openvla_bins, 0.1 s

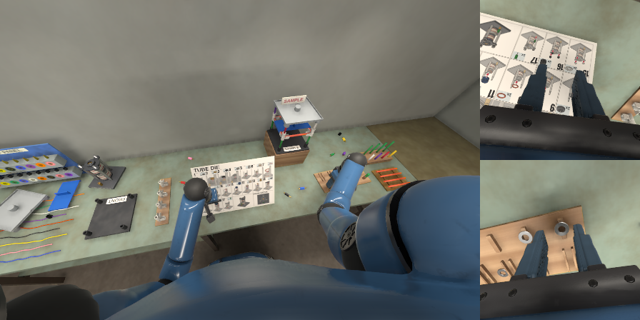R 518 135 893, 0 59 81, -98 15 -11, 37. L -131 191 719, 5 43 90, -97 22 -5, 36. Base. Camera 856, 0 -59 -81

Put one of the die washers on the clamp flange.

128 128 129 128 128 128 100 128 128 128 128 128 128 98 128 128 128
